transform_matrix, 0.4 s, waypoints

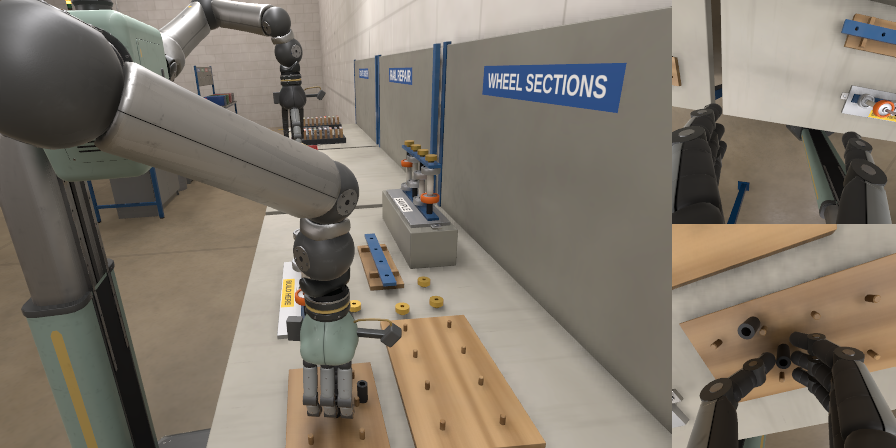R 393 -437 42, 0 -1 -100, -31 -95 0, 16, tips 0 -18 144, 23 15 147, 0 15 147, -23 16 146. L 424 330 302, 1 0 -100, 0 -100 0, 126, tips 0 76 145, 23 -74 147, 0 -74 147, -23 -74 147. Base. Camera 332 -915 488, 15 93 -35, 98 -17 -5
right matrix: 0.951 -0.309 0.004 0.393 -0.309 -0.951 -0.006 -0.437 0.006 0.005 -1.000 0.042; gripper: 0.016; thumb: 0.000 -0.018 0.144; index: 0.023 0.015 0.147; middle: 0.000 0.015 0.147; ring: -0.023 0.016 0.146
left matrix: 1.000 0.001 0.005 0.424 0.001 -1.000 0.003 0.330 0.005 -0.003 -1.000 0.302; gripper: 0.126; thumb: 0.000 0.076 0.145; index: 0.023 -0.074 0.147; middle: 0.000 -0.074 0.147; ring: -0.023 -0.074 0.147
base: 0.000 0.000 0.000

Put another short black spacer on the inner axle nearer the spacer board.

right matrix: 0.951 -0.309 0.005 0.393 -0.309 -0.951 -0.006 -0.437 0.007 0.005 -1.000 0.047; gripper: 0.005; thumb: 0.000 -0.007 0.141; index: 0.023 0.009 0.145; middle: 0.000 0.009 0.144; ring: -0.023 0.010 0.145
left matrix: 1.000 0.001 0.004 0.425 0.001 -1.000 0.002 0.330 0.004 -0.002 -1.000 0.302
